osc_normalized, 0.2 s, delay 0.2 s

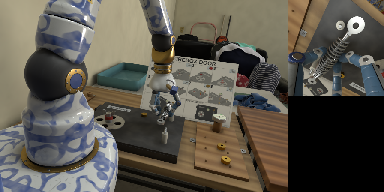R 390 -167 107, 5 -9 -99, -4 99 -9, 22, tips 0 -30 147, 7 9 142, -11 10 143. Camera -272 -256 414, 91 22 -35, 27 -96 9

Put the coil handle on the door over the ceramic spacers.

[0.030, -0.023, -0.042, 0.000, 0.000, 0.000, 0.90, 0.000, 0.000, 0.000, 0.000, 0.000, 0.000, 0.000, 0.000, 0.000]
